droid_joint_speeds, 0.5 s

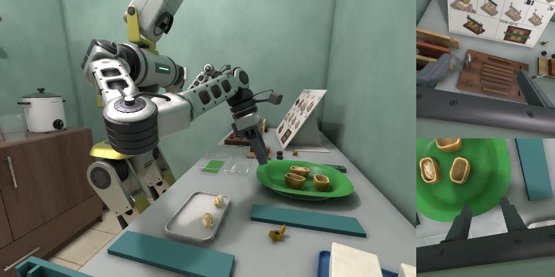R joints 53 42 -57 116 -133 97 64, 467 -177 99, 39 -3 -92, -9 -100 0, 47. L joints -24 45 72 124 -101 92 -10, 314 501 248, 76 -4 -65, -4 -100 1, 110. Torso joints 395. Base. Camera 454 -725 275, -24 94 -23, 97 24 -1

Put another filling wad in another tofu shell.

[-0.42, 0.85, 0.20, 0.59, 0.24, -0.39, -0.11, 0.57, 0.00, 0.00, 0.00, 0.00, 0.00, 0.00, 0.00, 0.00, 0.000, 0.000, 0.000, 0.000]
